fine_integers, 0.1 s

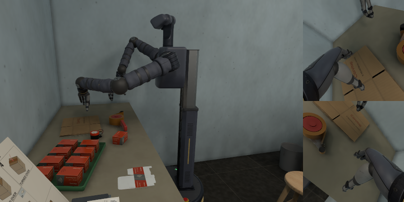R 423 -206 946, -27 -12 -96, 88 37 -29, 96, tips 15 -12 123, 21 106 124, 4 106 125, -13 107 122, -28 104 102. L 609 50 935, 1 -7 -100, -19 98 -7, 96, tips 15 12 123, 21 -106 124, 4 -106 125, -13 -107 122, -28 -104 102. Base. Camera 249 1417 1320, -6 -97 -25, -100 6 1
42273,-20598,94642,-16379,-24605,3710,9600,1496,-1205,12306,2110,10565,12424,396,10633,12532,-1254,10668,12163,-2815,10436,10223,60932,4953,93465,-2937,31231,-1133,9600,1507,1198,12309,2108,-10567,12423,399,-10621,12529,-1252,-10688,12155,-2812,-10440,10220,0,0,0

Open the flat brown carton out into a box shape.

42188,-20718,94643,-16388,-24612,3680,9600,1492,-1200,12307,2112,10562,12425,393,10631,12533,-1256,10665,12164,-2816,10434,10224,60863,4888,93541,-2934,31216,-1104,9600,1508,1197,12309,2108,-10566,12423,399,-10620,12530,-1252,-10688,12155,-2813,-10440,10220,861,21,502
